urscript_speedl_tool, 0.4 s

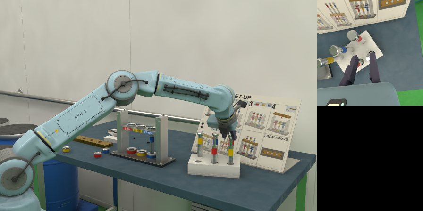R 269 348 1237, 34 82 46, 79 1 -61, 28. Base. Camera 497, 0 18 98, 100 0 0

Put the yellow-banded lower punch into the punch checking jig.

speedl(in_tool([0.000, 0.000, 0.000, 0.00, 0.00, 0.00]), a=5)
rq_move(252)
set_base([0.000, 0.000, 0.000])
